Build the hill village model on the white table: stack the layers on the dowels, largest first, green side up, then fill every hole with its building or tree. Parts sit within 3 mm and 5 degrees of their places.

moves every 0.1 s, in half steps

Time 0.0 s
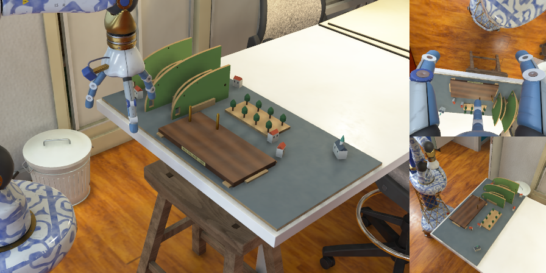C533 R460649504500600500467500594142t500418647i571541647m429541647e386587472

hold
B500502502
B498507507
B497515513
B495522520
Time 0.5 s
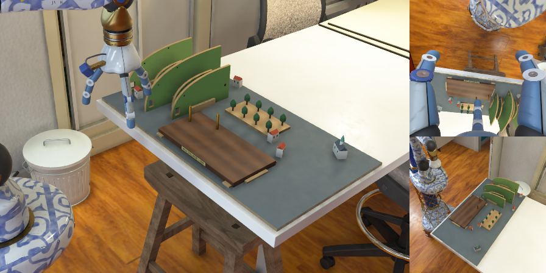C533 R457649510500600500465500594142t500418647i571541647m429541647e385587475

B493528526
B492533531
B491538535
B490541539
B489543541
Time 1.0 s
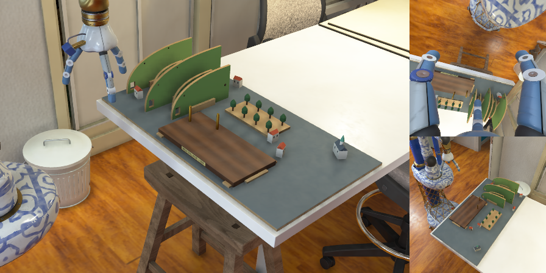C533 R440649537500600500453500588142t500418647i571541647m429541647e373587491

B489544541
B489544540
B490542538
B490539536
B492534532
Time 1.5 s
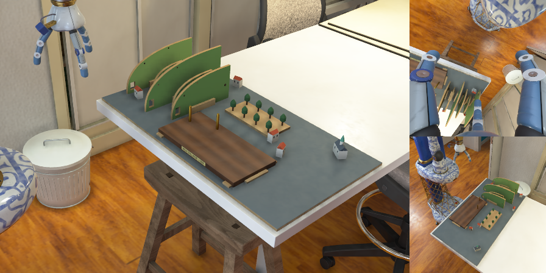C533 R417649563500600500441500581142t500418647i571541647m429541647e357587509

B493528526
B495522520
B497515514
B498508507
hold
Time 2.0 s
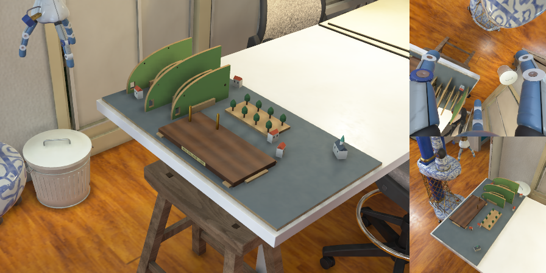C533 R407649573500600500437500578142t500418647i571541647m429541647e349587517

hold
hold
hold
hold
hold
R500492500e500494500
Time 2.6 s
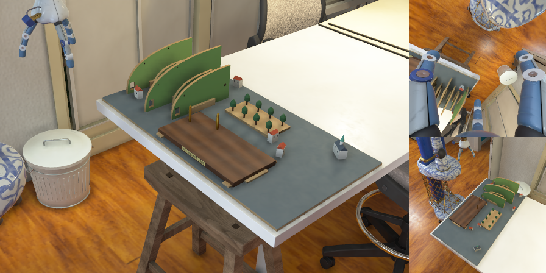C533 R407649573500600500437500578142t500418647i571541647m429541647e348587517

R500478500e500478500
R500464500e500462500
R500456500e500456500
R500458500e500456500
R500466500e500464500
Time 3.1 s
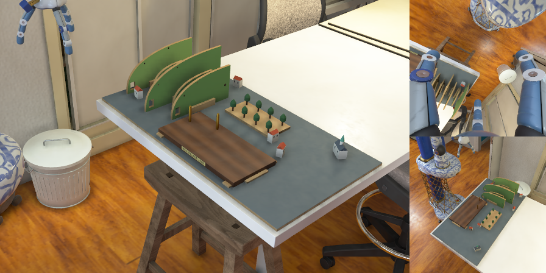C533 R407639573500600500437500578142t500418647i571541647m429541647e348578517

hold
R500496500
hold
hold
hold
R510502506501500498500t500505500i496498500m504498500
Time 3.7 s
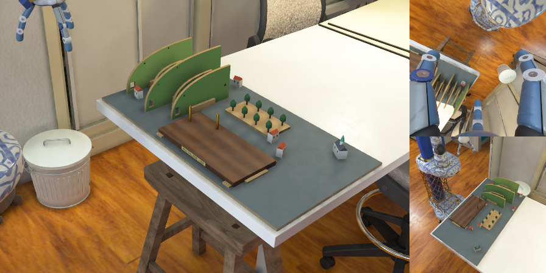C533 R407638573500600500437500578142t500418647i571541647m429541647e348576517

R520504514503500497500t500510500i491495500m509495500
R532508519505500495500t500512500i490494500m510494500
R537510524504500493500t500510500i491495500m509495500
R544510528506500492500t500507500i491495500m509495500
R547512531508500492500t500505500i491495500m509495500
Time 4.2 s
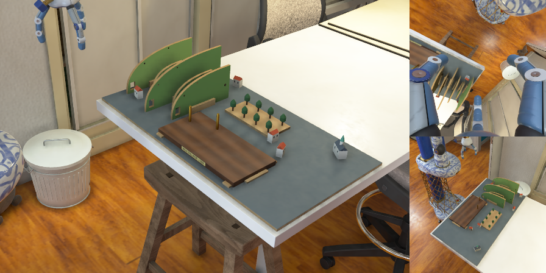C533 R417640579505600504437500577115t500434647i556533647m444533647e353575521

R549512531508500492500t500505500i491495500m509495500
R549512531508500490500t500506500i491495500m509495500
R551512530508500490500t500507500i491494500m509494500
R551514530508500490500t500508500i491494500m509494500
R552514532510500489500t500508500i490494500m510494500
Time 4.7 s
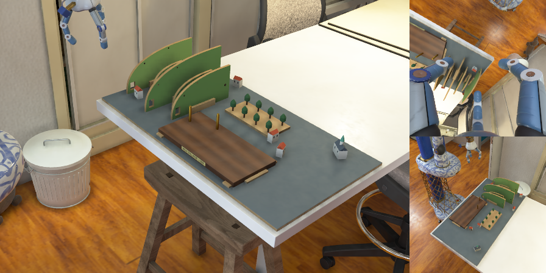C533 R431644587513599510437500577088t500444647i543525647m457525647e360576528

R550512533510500489500t500508500i490494500m510494500
R550512533508500490500t500508500i490494500m510494500
R550512533508500490500t500508500i489494500m511494500
R550512533510498491500t500510500i489494500m511494500
R549512531510498491500t500512499i488494499m512494499
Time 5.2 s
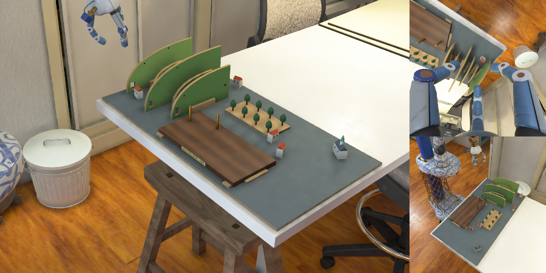C533 R444647596521596518436500577056t500457647i528516647m472516647e367578535

R551512530508500490500t500512499i489494499m511494499
R550514533508500490500t500513500i495497500m505497500
R550514533508500490500t500512500i496498500m504498500
R549512531510500489500t500511500i498499500m502499500
R549512531510500489500t500505498i490494496m510494496
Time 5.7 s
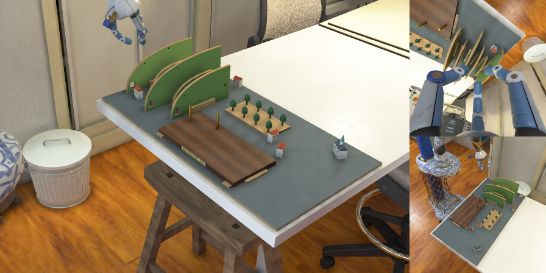C533 R458651604529593524436500577031t500475646i519511647m481511647e375581542

R550514533508500490500t500501500i499499500m501499500
R548516533508500492500t500503499i497498499m503498499
R545518532508500492500t500511497i490494495m510494495
R542522528506500492500t500502501i503502501m497502501
R540526527506500492500
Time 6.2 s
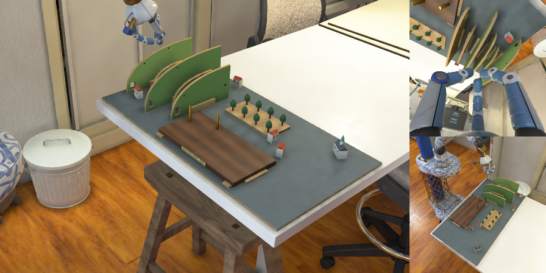C533 R471656613535589529436500577016t500481645i513507644m487507644e383586548

R537528526505500495500
R535530522505500495500
R530532521
R528534522503500497500
R523536519503500497500
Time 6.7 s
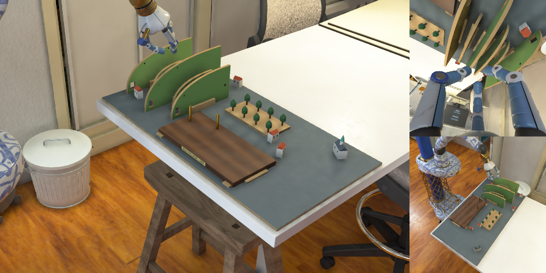C533 R480665619537587532436500577028t500478647i519511646m481511646e390592553

R520534515
R516530513
R513522509
R505512505
hold
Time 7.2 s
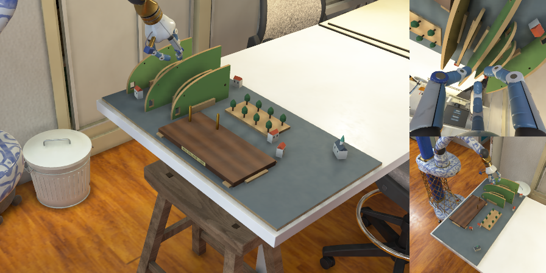C533 R483671621538587532436500577028t500478647i519511646m481511646e395596556

R500500500
hold
R500500500
hold
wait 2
R504512501
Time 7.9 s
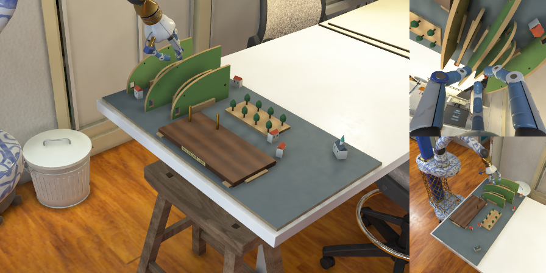C533 R483671621538587532436500577028t500478647i519511646m481511646e395596556

R509526504
R512534507
R513532509
R511528510
R510520508
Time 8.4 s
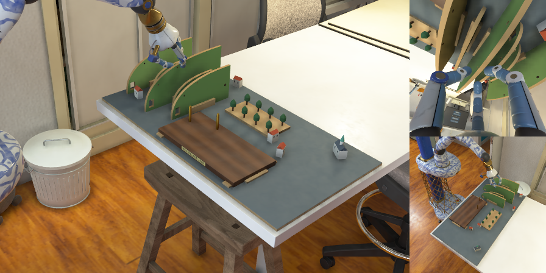C533 R486678623538587532436500577028t500478647i519511646m481511646e398600559

R505510503
R502502500
hold
R500500500
Rt500503500i498499500m502499500
Rt500505500i496498500m504498500
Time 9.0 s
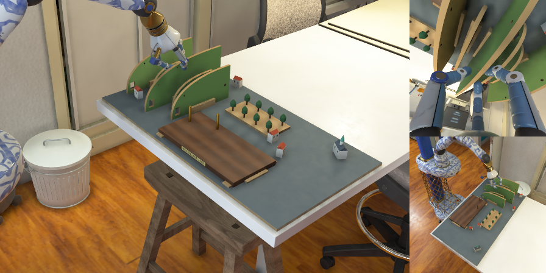C533 R487680624538587532436500577027t500479647i519511646m481511646e399601559

Rt500506500
Rt500506500i496498500m504497500
Rt500505500i496497500m504497500
Rt500505500i496497500m504497500
Rt500501500i496497500m504497500
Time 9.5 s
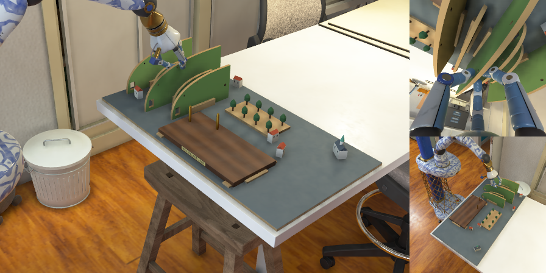C533 R486680624538587532436500577014t500486647i513508647m486508647e399601559

Ri500499500m505497500
Rm505497499
Rm506496499
Ri501500500m506496499
Rt500503499i499499499m501498499
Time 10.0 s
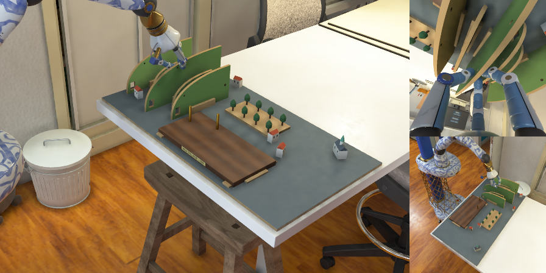C533 R486680624538587532436500577011t500485648i513507647m492506647e399601559

Rt500514493i485492492m513491491
Rt500524486i473485481m524484479
Rt500530479i468481472m531479469
Ri474482476m528479472e509498487
Ri473482475e520498472
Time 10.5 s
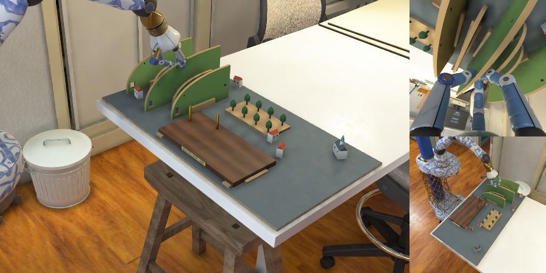C533 R486680624538587532436500577002t500488646i506506644m496506645e400601558

Rt500528481e528500464
Rm527479473e529504462
Re529508462
Re532512463
Re532514463
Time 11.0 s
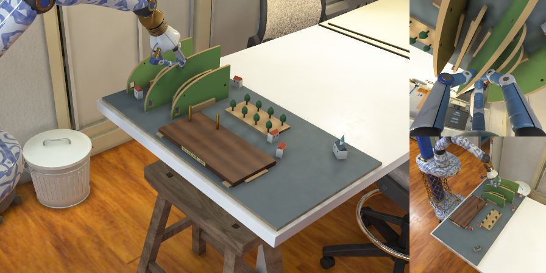C533 R486680624538587532436500577002t500488646i506506644m496506645e407603549

R498500500e534516463
R498500500502498501500m529480471e536520462
R500486500e525516469
R502470500e508504483
R500450500e494492493
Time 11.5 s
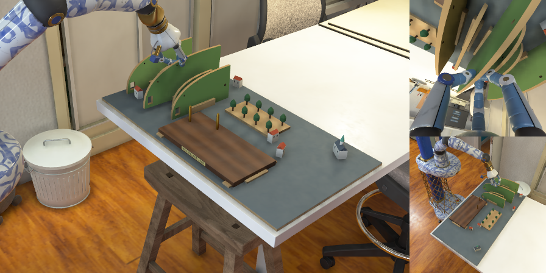C533 R487677623538587533435500576002t500488646i506506644m496506645e414606541

R498430500e488484495
R500414494500496494500e482476488
R506404482498490486500e476468477
R507418471498484478500e471464466
R510446466499480471500
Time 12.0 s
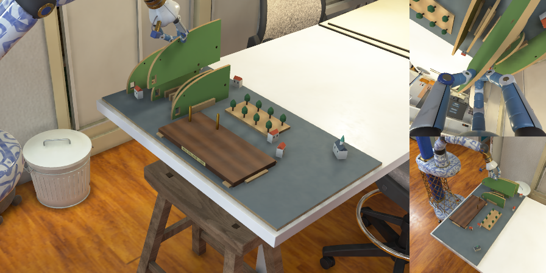C533 R487656620544583535431506572002t500488646i506506644m496506645e408599536

R511470462498478468500
R511478460498476468500
R511480460498476468500
R512482460498478468500
R512484460498478469500
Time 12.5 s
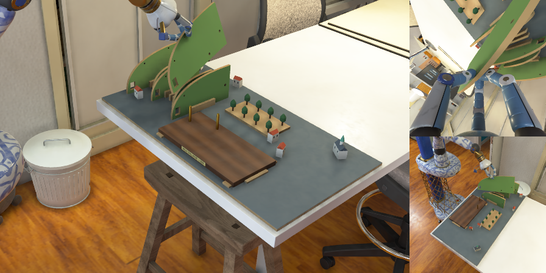C533 R491649610558569544422530555002t500488646i506506644m496506645e400591525

R512484460498478469500
R512486458498478468500
R511492456498476468500
R513498453498476468500
R514504451500476469500
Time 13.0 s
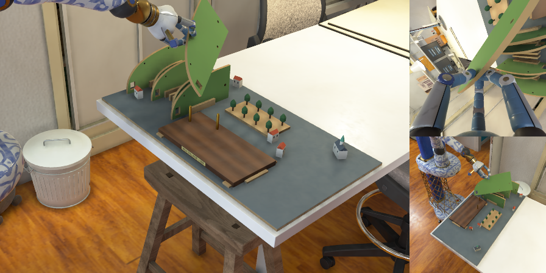C533 R494646599565552555425554538002t500488646i506506644m496506645e396588514

R514508449500478469500
R515512447498478468500e503508462
R513518447498476468500e508512465
R515524445498476469500e517520461
R516528440498478468500e524528455
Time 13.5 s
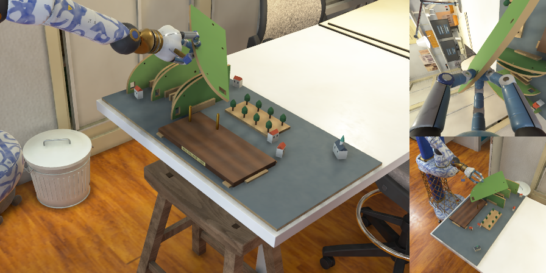C533 R498650586564535568437575521002t500488646i506506644m496506645e397591503

R515532438500478467500
R515538438500476467500
R517542436498476469500
R516548434498478469500
R516552432500478467500
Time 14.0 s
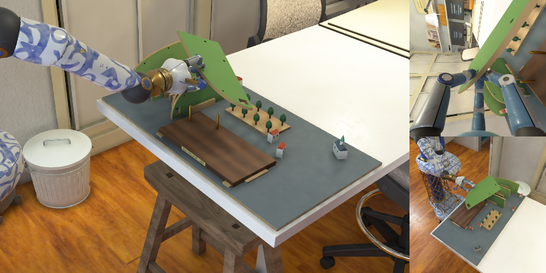C533 R501660569556519581459591508002t500488646i506506644m496506645e406603489

R516556432500476467500
R517560430498476468500
R517562430498478469500
R518562432498478469500
R513560439499480471500
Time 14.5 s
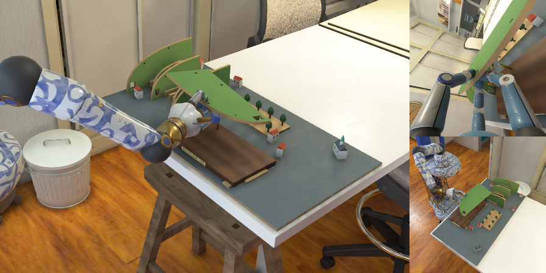C533 R505675551541506591486599499002t500488646i506506644m496506645e415624479

R510558452500484477500
R509550469500490485500
R504540484e513546493
R501526496
hold
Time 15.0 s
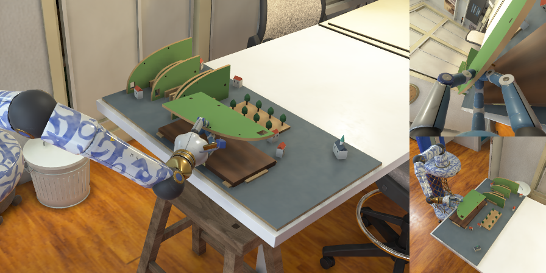C533 R506687543534502594498600498002t500488646i506506644m496506645e420638477

R500500500500500498500
hold
hold
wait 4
R499498502
hold
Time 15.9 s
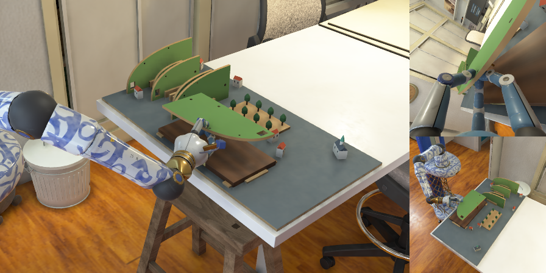C533 R506687543534503594499600498002t500488646i506506644m496506645e420638477

hold
R500500500
R502508500500498502500
R504514501501496504500
R505516503501496504500
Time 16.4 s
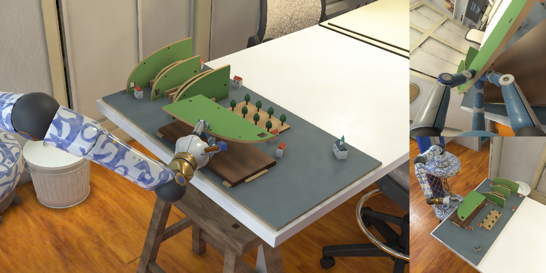C533 R507689544532503595497600498002t500488646i506506644m496506645e421640478

R502512501501498504500
R502506500
R500502500
R500504500
R500506500
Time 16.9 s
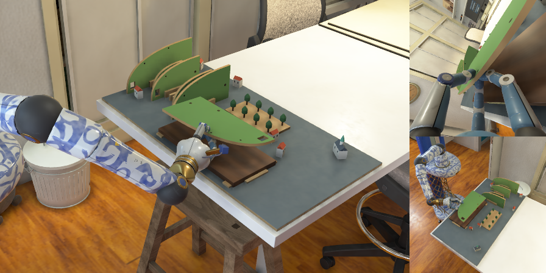C533 R507691544531503595496600498002t500488646i506506644m496506645e422642478

R500508500
R498510500
R498516500
R500522500
R500522500
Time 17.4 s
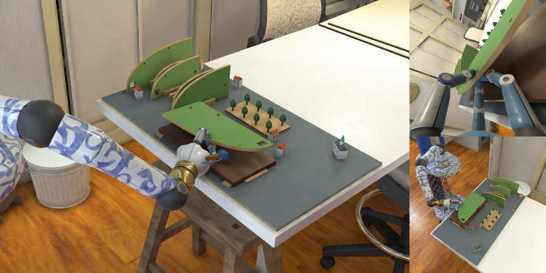C533 R507696544531503595496600498002t500488646i506506644m496506645e423644479

R500520500
R500512500
hold
hold
R500500500494500501500t500522487i479486482m523484480
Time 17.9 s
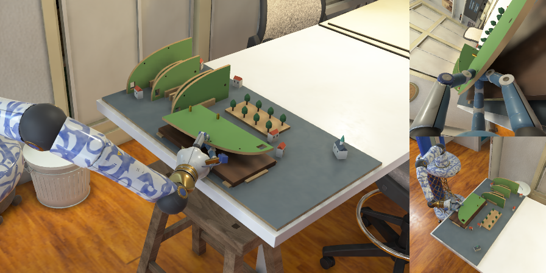C533 R507698544531504595496600498002t500488646i506506644m496506645e424647479

R500500500488500503500t500508496i492495495m509494494
R500500502483498506500t500499500i501500500m499500500
R500502502479498507500t500499500i501501500m499501500
R498502499472498505500t500498500i501500500m499501500
R496504493466498504500i501500499m499500499
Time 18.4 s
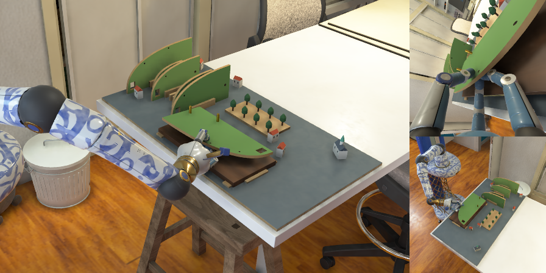C533 R507699543530523593491597478008t500485647i508508645m493508646e423638482

R496504484464496505500t500495500i505502500m494502500
R495502481466496504500t500491499i511503501m490503500
R495502481478498503500t500492500i513504502m489503501
R495500487t500497500i512503502
R497500488i509502502
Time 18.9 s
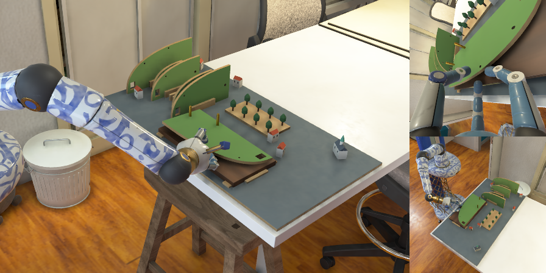C533 R506701539527542587488591460029t500477646i521513646m482511646e422629487

R497498488i507500501
R494498483
R492496477i500499500
R493474481i495498500e486484487
R494450491500504502500i494498499
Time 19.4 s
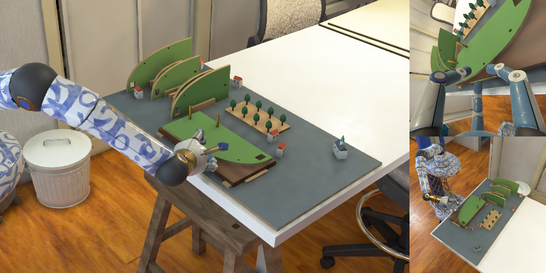C533 R504697534527542587488591460030t500478646i523512647m482511646e420627484

R493438514502510510500
R495442538502518518500i497500499
R496456559503524522500i498500500
R495468571504528524500
R494476576504528524500
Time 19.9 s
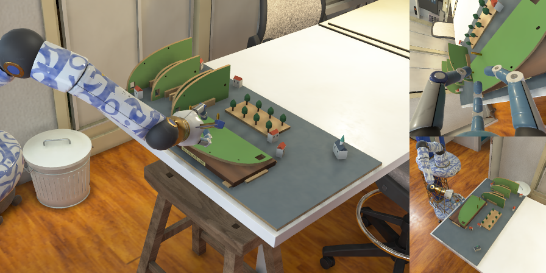C533 R503685547537544582465588468028t500478646i519511646m482511646e414612491

R494478576504528524500
R494480574504528526500
R492480574504528526500
R488480575504528524500
R486480574504528524500
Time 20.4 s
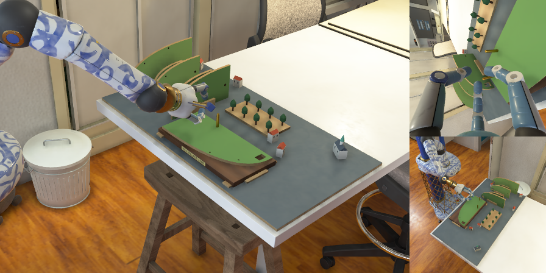C533 R502680567546550573440578485028t500478646i519511646m482511646e410602503

R483482572504528524500e480470542
R481482573503530526500e478472545
R477484574503530526500e477472549
R473484573504528524500e477474555
R471486573504528524500e475476562
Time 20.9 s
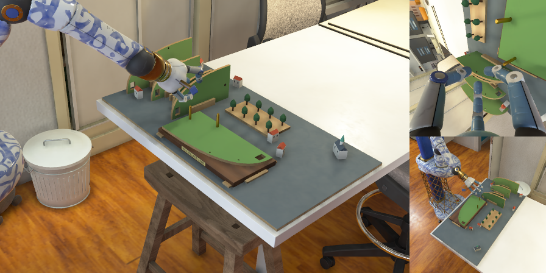C533 R496676586552558563422562507028t500478646i519511646m482511646e405594516

R469488572503528526500
R467488572503528526500
R464488571504528524500
R460490570504530524500
R458490569503530526500
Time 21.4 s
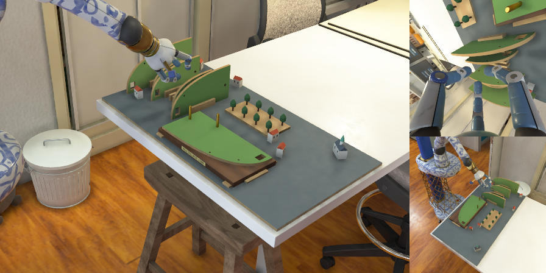C533 R487673605552568552415542530028t500478646i519511646m482511646e395589537

R454490571503530526500
R452492570502530524500
R451492568502530524500
R451492568504530526500
R449494569504530526500
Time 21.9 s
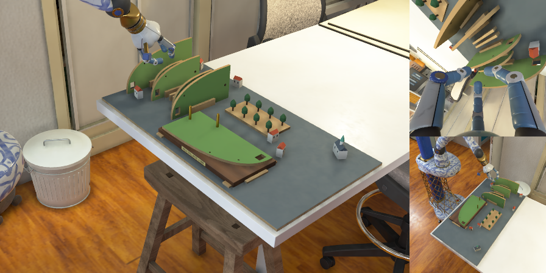C533 R475671623548577542419521554028t500478646i519511646m482511646e380590560

R449494569502530524500
R451494568502528524500
R455496565504528524500
R463502557505524519500
R472508551504520516500
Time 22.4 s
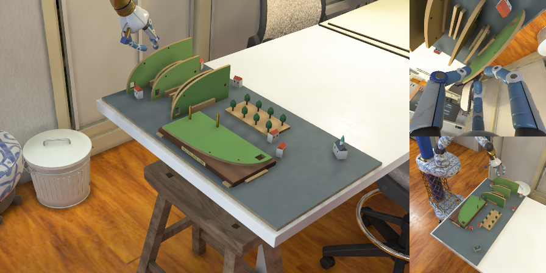C533 R463671640541585534432503573028t500478646i519511646m482511646e371598576

R485516539503514512500e506526525
R497520528502508508500
R501512512
hold
hold
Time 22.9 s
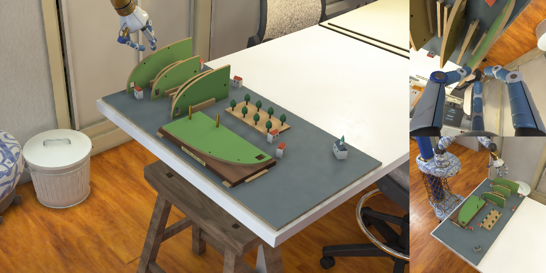C533 R462674645538586533436499577028t500478646i519511646m482511646e372603580

R502500500
R502500500
hold
hold
R507510504
R515522511
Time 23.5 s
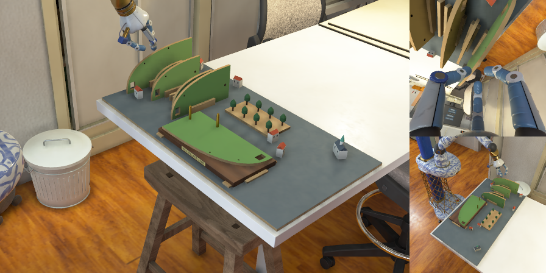C533 R463674645538586533436499576028t500478646i519511646m482511646e373603580

R520530514
R520532514
R515528511
R510520508
R505510503
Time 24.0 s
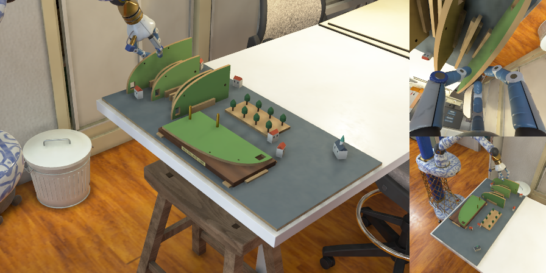C533 R467682648538586533436499576028t500478646i519511646m482511646e377609584

hold
hold
Rt500502500i498499500m501499500
R500500500t500505500i496498500m503498500
hold
Rt500505500i496498500m503498500
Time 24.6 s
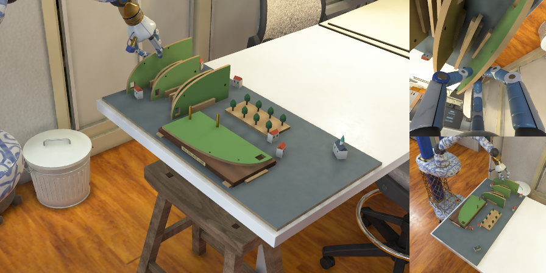C533 R467682649538586533436499576021t500482646i516509646m484510646e378609584

Rt500505500i496498500m504498500
Ri496498500m503498500
Rt500505500i496498500m504498500
Rt500499500i496497500m504497500
Rt500499500i500499500m504497500
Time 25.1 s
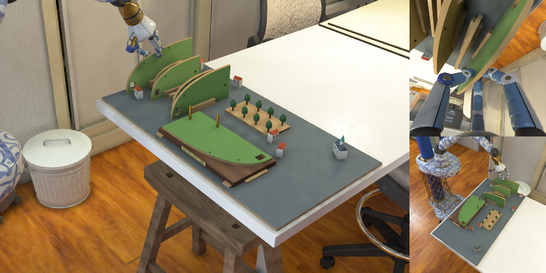C533 R467682648538586533436499576012t500486647i512508647m488508647e378609584

Rm504497500
Rt500502499i499499499m501499499
Rt500513494i485491492m513492492
Rt500523486i473484480m524485480
Rt500529480i468480471m530481471
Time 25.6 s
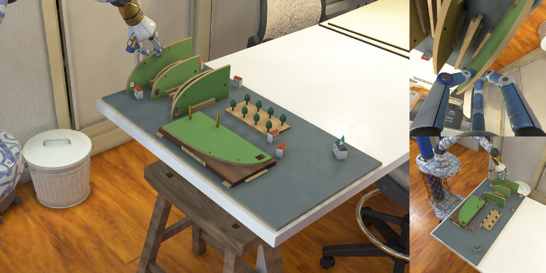C533 R467682648538586533436499576003t500487646i505505644m494505644e378609584

R500496498i473481475m527482475
R500480500t500527482i472482473m527482474
R500462500
R500440498
R501424496500498498500
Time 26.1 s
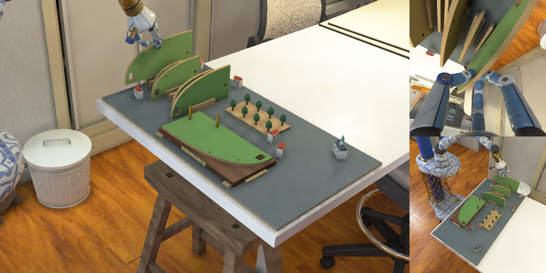C533 R467673648538586533435499576002t500488645i505505644m495505644e377608583

R510410481500494492500
R518408465498488484500
R528428448498482476500e480456464
R533452436499478471500
R538470429498478469500
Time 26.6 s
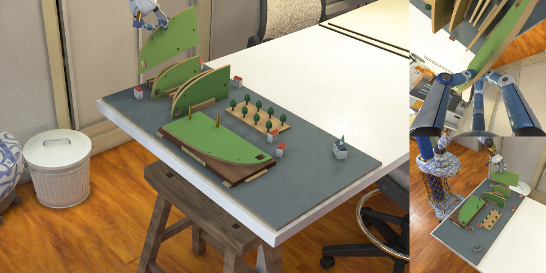C533 R474654636549578538426514566002t500488645i505505644m495505644e373597574

R539476426496478468500
R538478429496478468500
R538480429498476468500
R538480429498476468500
R536482429498476469500
